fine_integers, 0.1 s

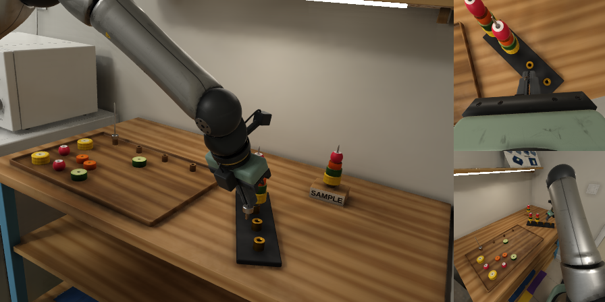R 447 -523 97, 49 -11 -86, -21 -98 0, 3. Base. Camera -179 -795 454, 82 44 -36, 49 -86 8
44691,-52260,9655,29621,-3123,7971,297,0,0,0

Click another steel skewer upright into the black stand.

45560,-52491,9556,29626,-3121,7971,0,4,-20,0
